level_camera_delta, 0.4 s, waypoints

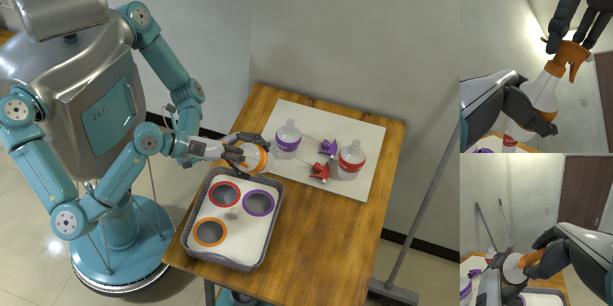R 4 981 822, 57 69 45, 79 -29 -55, 45, tips 14 17 125, 21 74 126, 6 79 126. L 76 1063 860, 81 22 -55, -51 73 -46, 84, tips 18 6 123, 19 -103 125, 4 -83 127. Base. Camera 2151, 0 77 64, 100 0 0

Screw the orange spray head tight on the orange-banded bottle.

R497503496493450474499t501502500i500501500m498498499 L502498501497499501485t503480503i499512503m500509499
